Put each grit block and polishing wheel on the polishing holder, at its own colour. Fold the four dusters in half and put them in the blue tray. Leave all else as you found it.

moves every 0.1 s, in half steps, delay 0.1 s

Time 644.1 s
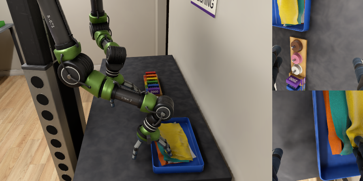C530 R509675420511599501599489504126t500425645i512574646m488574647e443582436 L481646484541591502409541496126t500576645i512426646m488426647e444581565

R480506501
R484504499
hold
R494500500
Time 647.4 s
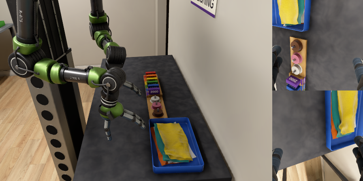C530 R484646425540592502591460504126t500425645i512574646m488574647e395577448 L481646484541591502409541496126t500576645i512426646m488426647e444581565

done
